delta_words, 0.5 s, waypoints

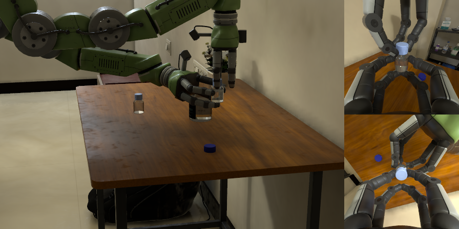R 133 328 1436, 1 100 1, 14 -1 99, 17, tips 19 -16 145, 18 16 146, -18 4 146, -18 -5 146. L 109 370 1443, 70 17 -70, -71 0 -71, 24, tips 18 19 145, 18 -21 146, -18 -6 146, -18 3 146. Camera 481, 0 28 96, 100 1 0

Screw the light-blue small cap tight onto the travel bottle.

R left 1 near 5 cw 14 close 14t500530483i497458474m500461469r500538470 L away 1 tipaway 0 close 15t500472486i500541475m500540469r500459468
